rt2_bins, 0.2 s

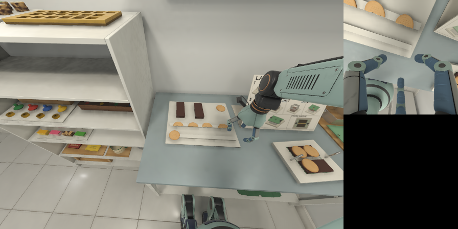R 364 -75 948, 0 0 -100, -19 -98 0, 70, tips 0 -43 147, 37 21 147, -37 22 146. Base. Camera 59 216 1400, 64 5 -76, 8 -100 0

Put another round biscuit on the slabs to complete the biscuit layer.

0 131 173 128 127 128 159 129 128 128 128 128 128 128 128 128 128 128 128 128
